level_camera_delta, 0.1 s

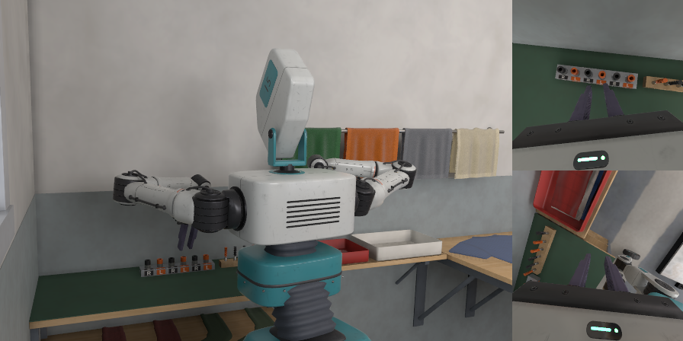R 202 438 1670, -5 99 13, 65 13 -75, 34. L -249 497 1688, -23 92 32, 81 0 59, 28. Base. Camera 609, 0 13 99, 100 -2 0

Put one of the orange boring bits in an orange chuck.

R500500500500500500500 L515500504498499499497
